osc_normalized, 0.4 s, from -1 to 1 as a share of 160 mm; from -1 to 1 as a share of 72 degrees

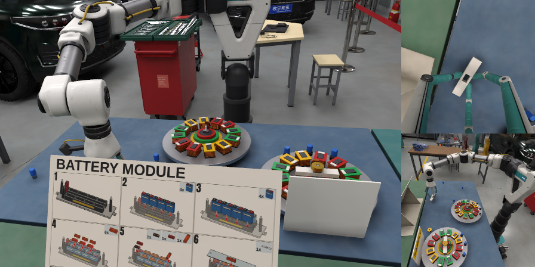R 652 -382 28, 0 -1 -100, -94 33 0, 24, tips 0 -22 199, 13 10 198, -13 10 198. Base. Camera 1269 -119 573, -87 -4 -49, -2 100 -4

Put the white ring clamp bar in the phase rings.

[-0.001, 0.002, 0.036, 0.000, 0.000, 0.000, 0.92, 0.000, 0.000, 0.000, -0.025, 0.004, -0.005, 0.026, 0.011, -0.004, 0.000, 0.000, 0.000]
